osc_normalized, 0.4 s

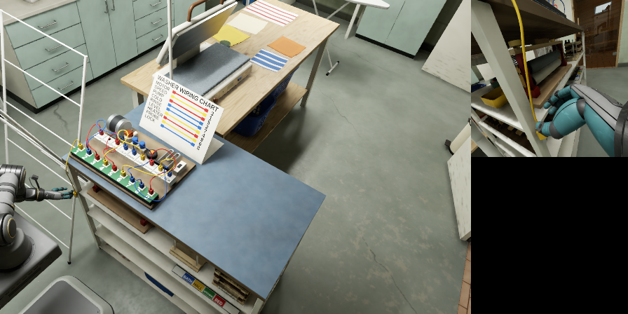R 442 252 696, 84 8 -53, 10 -99 0, 26, tips 13 20 104, 18 59 105, 3 58 105. Base. Camera -63 -866 2156, 62 29 -73, 53 -84 12

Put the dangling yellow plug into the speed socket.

[0.098, 0.007, -0.044, 0.000, 0.000, 0.000, 0.36, 0.000, 0.000, 0.000, 0.000, 0.000, 0.000, 0.000, 0.000, 0.000, 0.000, 0.000, 0.000]
